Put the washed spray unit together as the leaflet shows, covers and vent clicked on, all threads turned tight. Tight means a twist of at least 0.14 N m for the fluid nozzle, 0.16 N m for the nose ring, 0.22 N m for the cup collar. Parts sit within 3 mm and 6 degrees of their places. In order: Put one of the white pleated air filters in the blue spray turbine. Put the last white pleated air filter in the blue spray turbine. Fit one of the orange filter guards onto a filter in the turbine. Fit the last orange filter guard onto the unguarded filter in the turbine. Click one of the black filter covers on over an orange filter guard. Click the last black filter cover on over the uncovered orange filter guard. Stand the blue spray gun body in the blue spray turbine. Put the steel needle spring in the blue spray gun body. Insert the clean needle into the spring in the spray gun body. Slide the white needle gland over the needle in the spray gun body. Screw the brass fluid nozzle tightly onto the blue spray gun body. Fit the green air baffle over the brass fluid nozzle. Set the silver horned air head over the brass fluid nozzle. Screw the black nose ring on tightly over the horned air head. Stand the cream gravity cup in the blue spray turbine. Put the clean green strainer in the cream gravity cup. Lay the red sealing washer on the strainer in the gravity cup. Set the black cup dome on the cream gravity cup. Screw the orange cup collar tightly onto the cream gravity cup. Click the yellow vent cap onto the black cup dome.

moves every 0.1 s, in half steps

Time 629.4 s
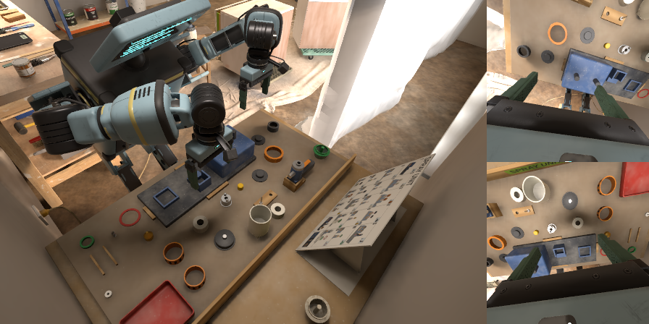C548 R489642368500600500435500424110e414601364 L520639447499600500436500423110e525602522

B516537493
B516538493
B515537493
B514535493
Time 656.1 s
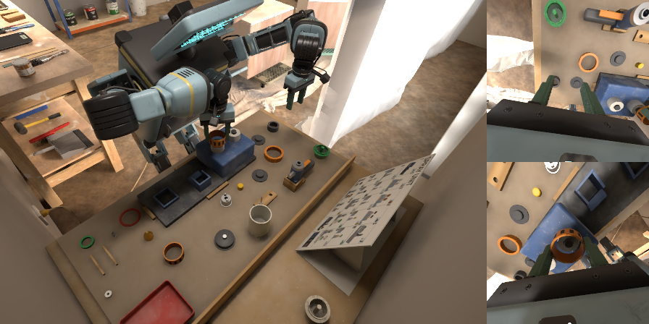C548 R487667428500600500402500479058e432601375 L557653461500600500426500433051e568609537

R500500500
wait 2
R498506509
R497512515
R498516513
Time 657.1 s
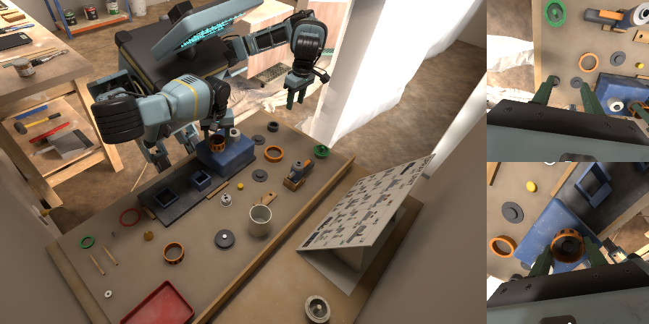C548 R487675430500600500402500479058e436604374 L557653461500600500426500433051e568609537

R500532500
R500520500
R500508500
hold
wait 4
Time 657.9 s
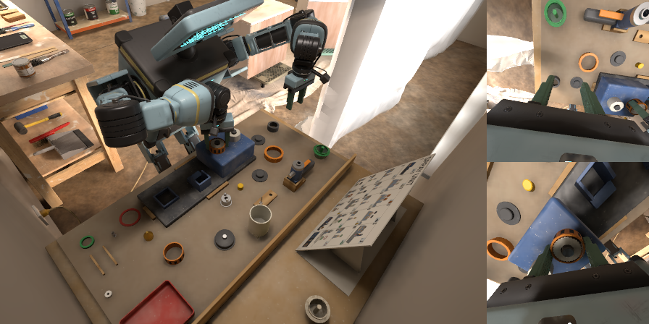C548 R487679430500600500402500479058e437606374 L557653461500600500426500433051e568609537

R500502500500500500516
hold
hold
hold
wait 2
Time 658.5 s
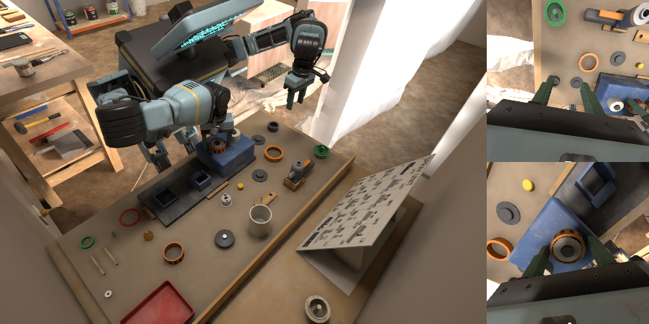C548 R487679430500600500402500479074e437606374 L557653461500600500426500433051e568609537

R499478494
R495458483e474480501
R488452457e449486487
R479460429e428500475
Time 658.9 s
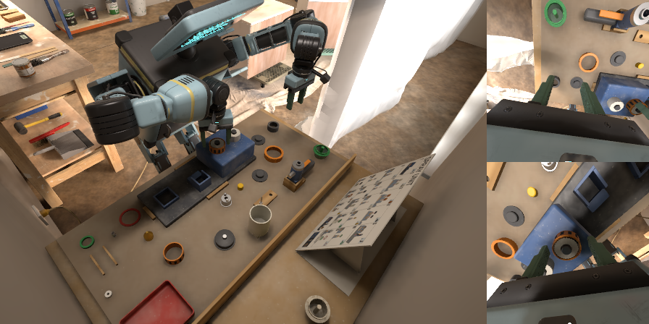C548 R485672426500600500402500480074e431604373 L557653461500600500426500433051e568609537

R473484407e419520466
R469508398e416534465
R469526396e421542470
R469530396e424544475
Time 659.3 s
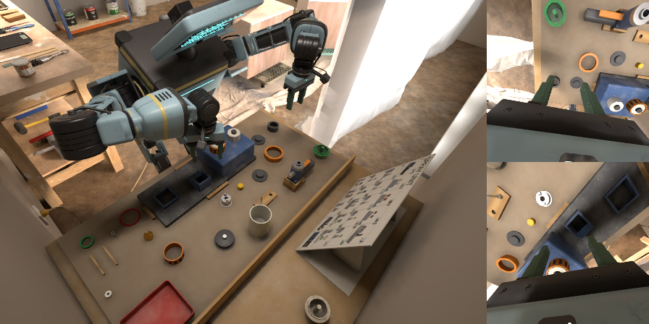C548 R479672405500600501402500479074e413610365 L557653461500600500426500433051e568610537

R469532396e427542481
R471530396498500500503
R471530396
R469532396
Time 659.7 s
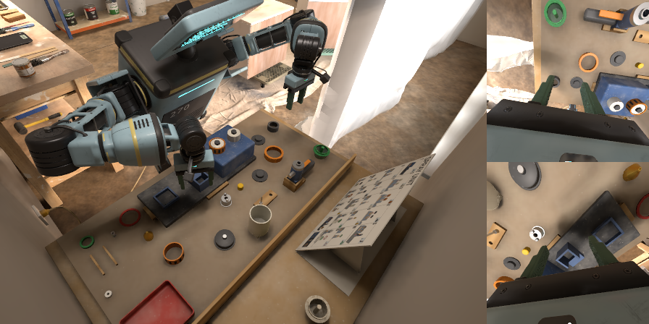C548 R472679382500600500402500479077e398619362 L557653461500600500426500433051e568609537

R469530396
R469530396e462524501
R471530396500500500500e468518502
R471530398
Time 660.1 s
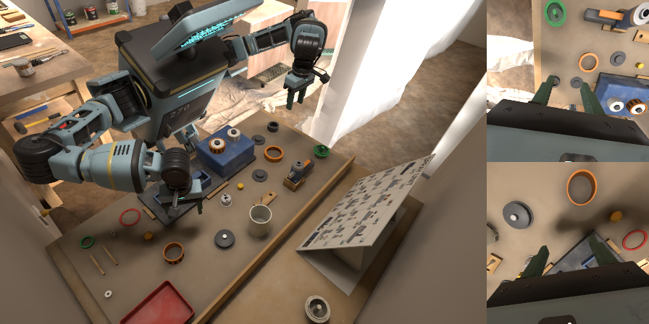C548 R465686359500600500402500479077e389626362 L557653461500600500426500433051e568609537

R472530405
R476526415
R482518436
R488512457
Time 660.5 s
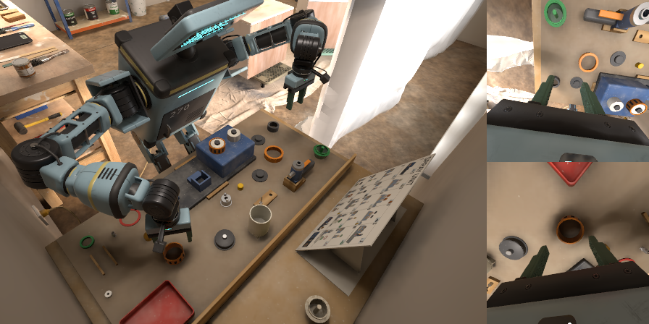C548 R460691341500600501402500479077e386630362 L557653461500600500426500433051e568609537

R496504480
R499500492
hold
hold
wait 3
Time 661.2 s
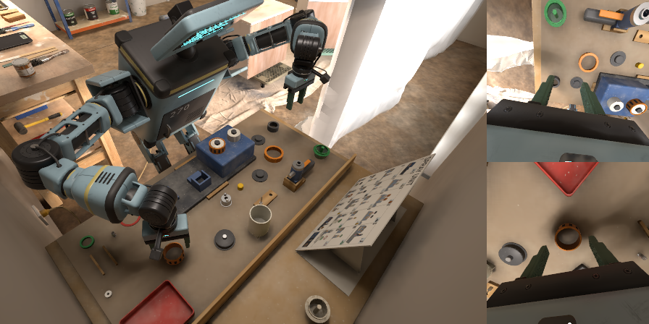C548 R459692338500600500402500479077e386630362 L557653461500600500426500433051e568609537

R500516502
R498532502
R498540502
R500540500e504506499
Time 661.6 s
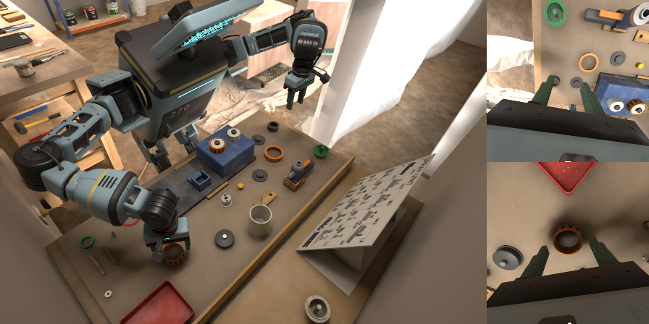C548 R459697339500600500402500479077e386632361 L557653461500600500426500433051e568609537

R500534500
R500524500
R500512500
R500504500
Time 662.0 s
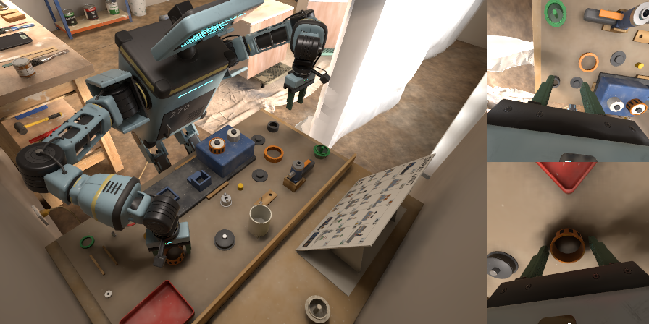C548 R459703339500600500402500479077e387633361 L557653461500600500426500433051e568609537

hold
R500500500500500500479
hold
hold
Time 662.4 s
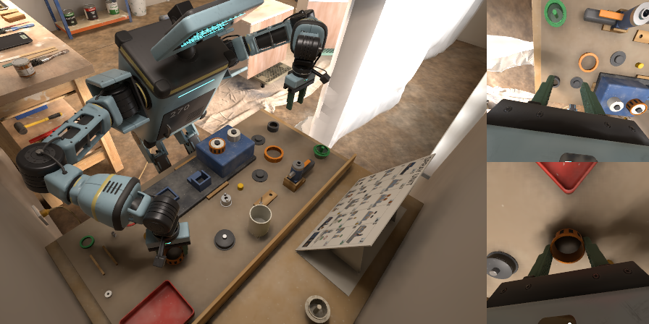C548 R459703339500600500402500479058e387633361 L557653461500600500426500433051e568609537

hold
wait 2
R503482504
R504464513
R515454538
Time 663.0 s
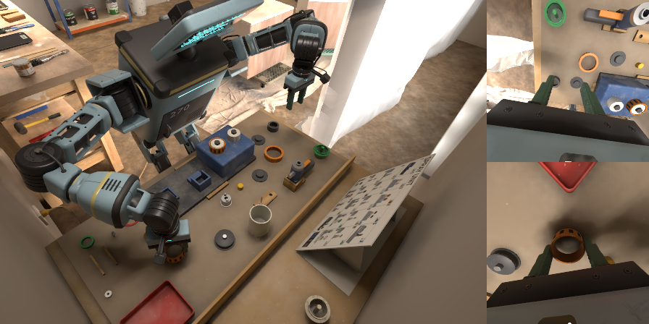C548 R460699340500600500402500479058e387632361 L557653461500600500426500433051e568609537

R524454563
R533456581
R537460591e524472500
R538464595e535468500
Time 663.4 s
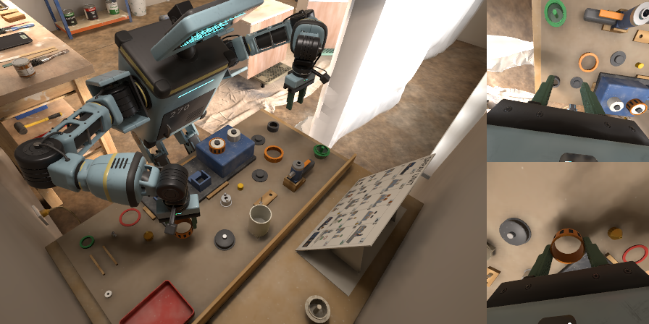C548 R466690356500600500402500479058e390627361 L557653461500600500426500433051e568609537

R538462595e541468501
R536462595
R538460597
R538462595
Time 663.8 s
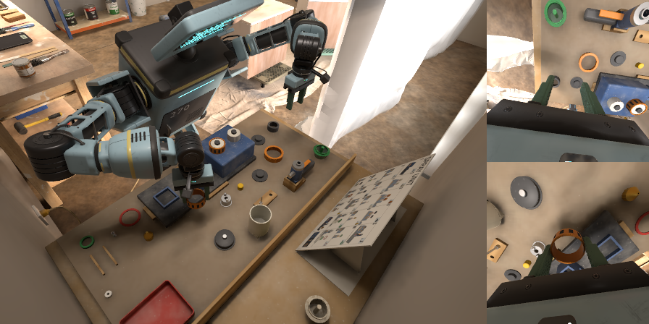C548 R474681377500600500402500479058e399621362 L557653461500600500426500433051e568610537

R538462595e563460511
R538464595e564456515
R538462597e573458521
R538462595e571462523
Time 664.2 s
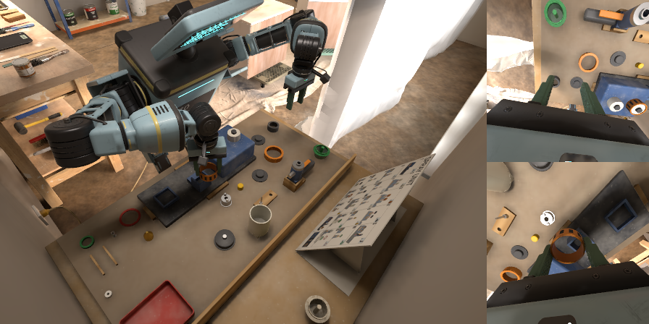C548 R483673398500600500402500479058e413612365 L557653461500600500426500433051e568609537

R538462595e572460529
R538466597e576460537
R538472599e577462543
R539484601
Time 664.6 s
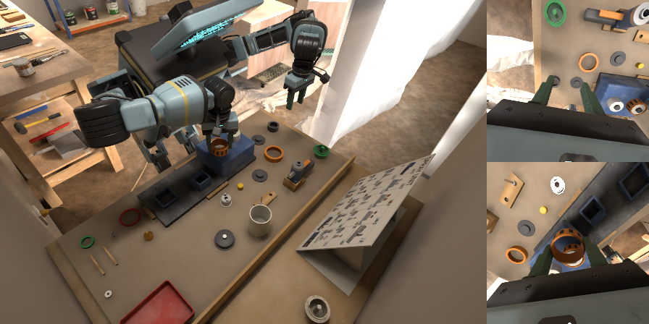C548 R491666419500600500402500479058e430603373 L557653461500600500426500433051e568609537

R538494599
R537502591
R533506579e564486551
R523510559
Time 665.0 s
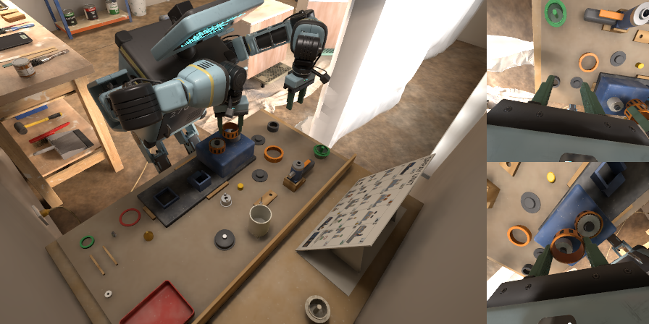C548 R499665438500600500402500479058e446599384 L557653461500600500426500433051e568610537

R515512538
R507508517
R503504506
hold
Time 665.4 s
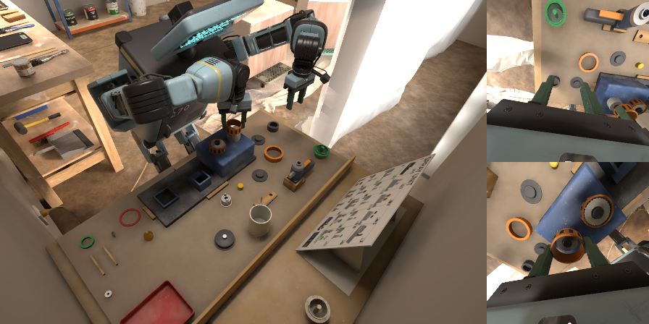C548 R501667444500600500402500479058e451599387 L557653461500600500426500433051e568610537

hold
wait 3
R501506508
R501512514
R500516512
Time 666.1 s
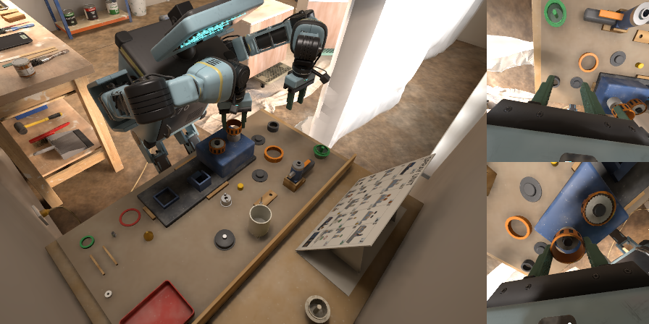C548 R501668445500600500402500479058e452600388 L557653461500600500426500433051e568610537

R501520504
R500528500
R500536498
R500536500
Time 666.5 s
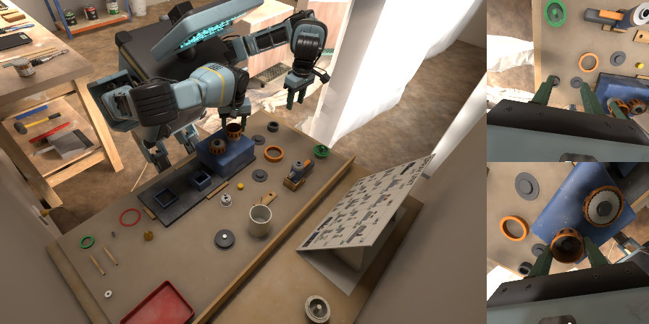C548 R501674446500600500402500479058e454602387 L557653461500600500426500433051e568610537

R500532500
R500520500
R500508500
hold
hold
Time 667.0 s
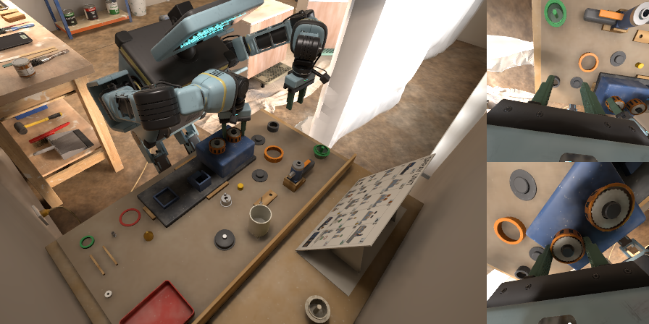C548 R501679446500600500402500479058e455604387 L557653461500600500426500433051e568610537

hold
hold
hold
R500502500500500500516
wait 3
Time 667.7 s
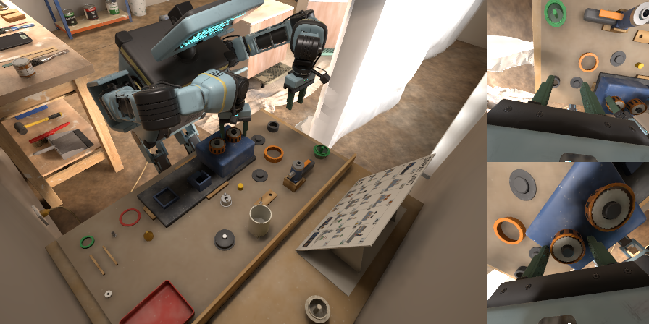C548 R501679446500600500402500479074e455604387 L557653461500600500426500433051e568610537

hold
hold
R500480500e495486505 L488516502
R502460498e489478504 L475536507
R507444484500498500497e479478498 L461556511
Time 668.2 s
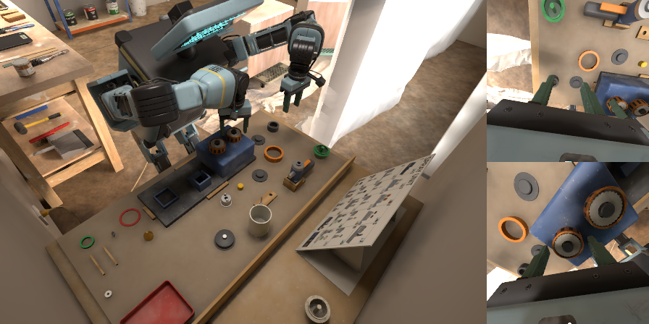C548 R502673445500600500402500479074e454602388 L553658462500600500426500433051e568610537

R514440465500496500494 L451570511e507518503
R523452439500494500500 L443578512e506516497
R534466421500492500496 L439584513e509522492
R537476412500492500500 L441584513e509526484
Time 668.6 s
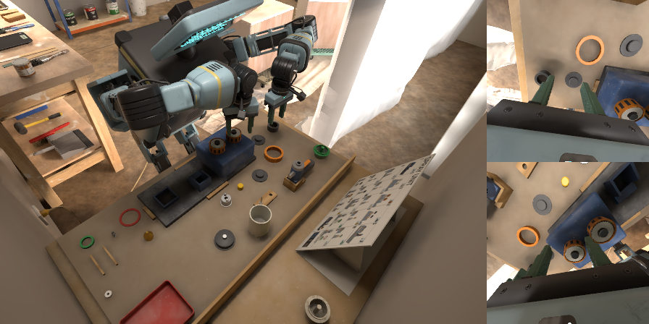C548 R507664431500600500403500474064e448601384 L541676465500600500426500433051e570615537

R539478412500492500496 L441584513e508524476
R537478412498492500500 L445576512e507522474
R536476410498492500495 L452566513e506520475
R537474412500492500500 L465548508
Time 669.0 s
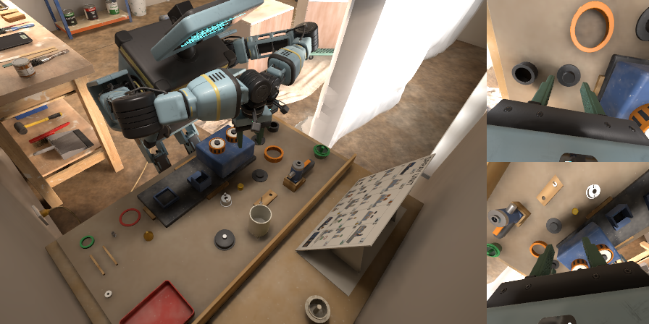C548 R515659412500600500405500468055e445604380 L530691468500600500426500433051e571619531

R535478414500492500497 L477532506
R533478423498492500500 L488516502
R529482434498494500500 L496508501
R522486451500496498500
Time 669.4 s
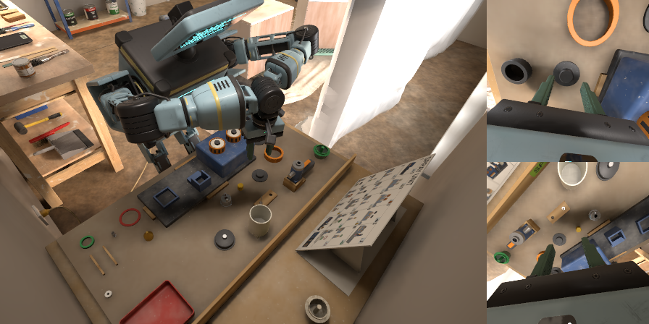C548 R522655396499600500407500464052e447607379 L527695468500600500426500433051e572621529

R514492467500496498500
R507496482
R503498495
hold
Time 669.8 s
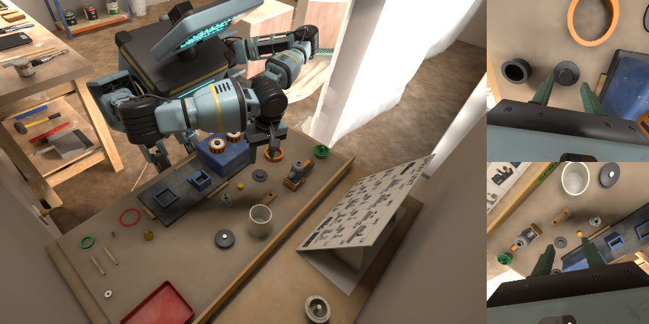C548 R523654392500600500407500462052e448608379 L527695468500600500426500433051e572621529

hold
hold
L502512502
L503526504
L503534504
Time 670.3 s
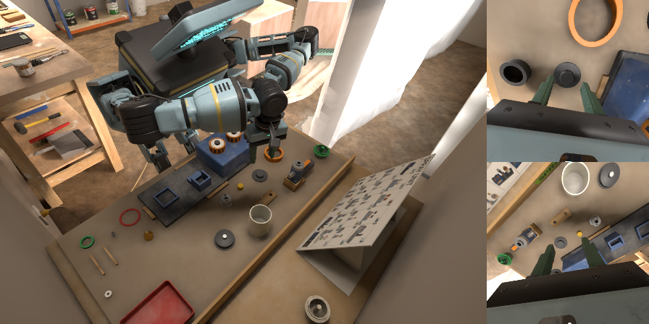C548 R523654392500600500407500462052e448608379 L528697468500600500426500433051e572623529

L502536502
L500528500
L500520500
L500510500
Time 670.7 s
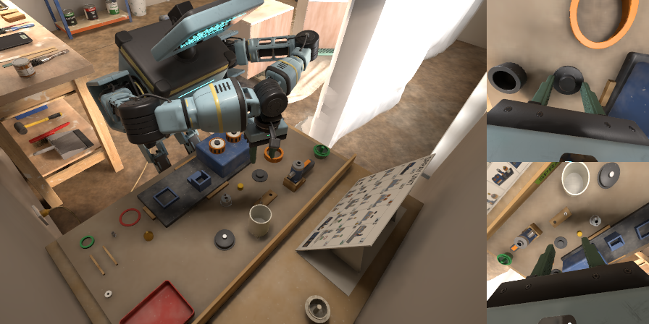C548 R523654392500600500407500462052e448608379 L528704469500600500426500433051e573627528

hold
hold
L500500500500500500469
hold
hold
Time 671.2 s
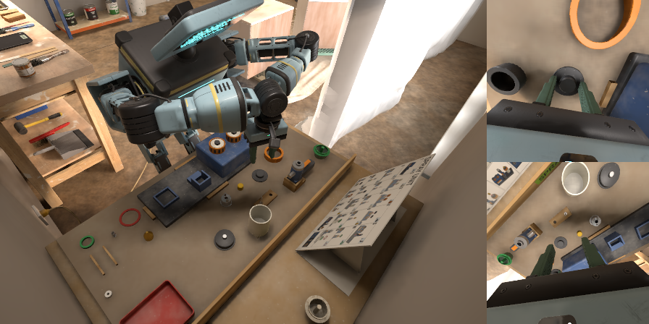C548 R523654393500600500407500462052e448608379 L528704469500600500426500433036e573627528

hold
hold
hold
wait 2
L498484500
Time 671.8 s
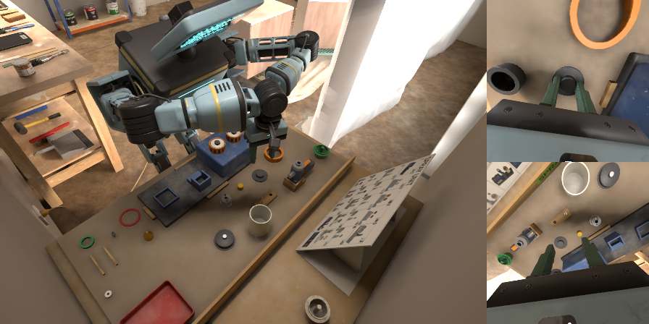C548 R523654393500600500407500462052e448608379 L528704469500600500426500433030e573627528

L497464496500502500500e494472501
L490442490500508500500
L482428481500512500500
L475420474500516500500
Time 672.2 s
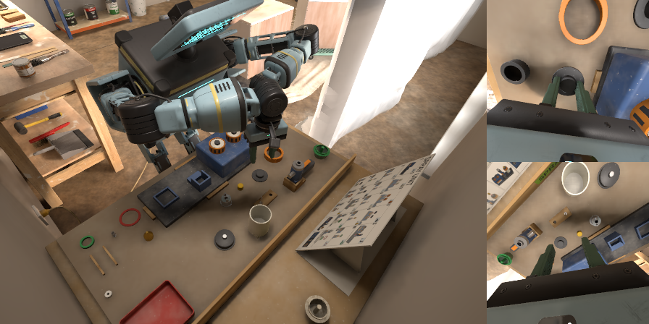C548 R523654393500600500407500462052e448608379 L525690466500600500422500438030e571620527

L472412467500520500500
L467410463502522500500
L466414461502522500500e474450460
L464430460500526500500e474458458
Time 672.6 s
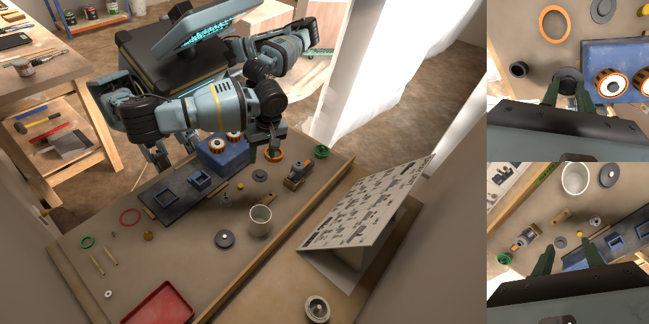C548 R523654392500600500407500462052e448608379 L518671458500600500412500452030e566610519

L462448458500530500500e475472452
L456472451500532500500e474486438
L453488446500534500500e471492430
L453496444500532500500
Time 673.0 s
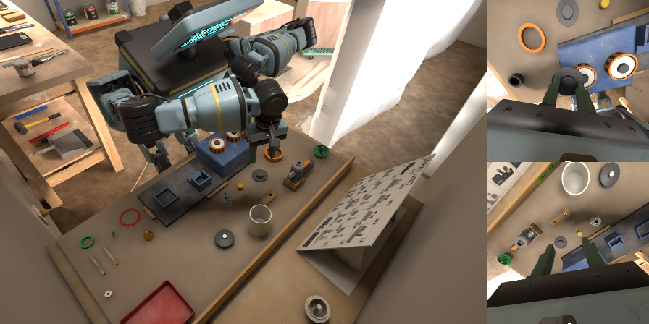C548 R523654393500600500407500462052e448608379 L509666447500600500403500475030e560605506

L456500449500526500500
L469502463498518500500
R500500500 L480500477498512500500
L492500489500508500500
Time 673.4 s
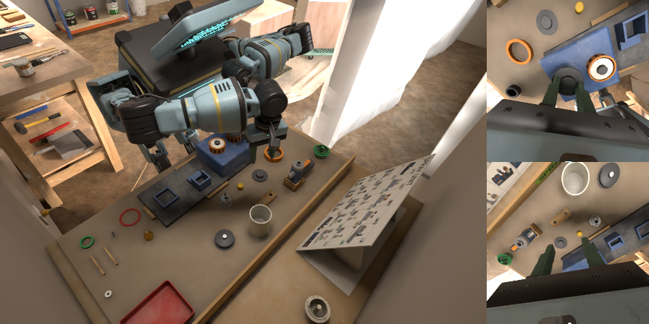C548 R523654392500600500407500462052e448608379 L502666440500600500401500487030e556606496

L497500496
hold
hold
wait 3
L499508514
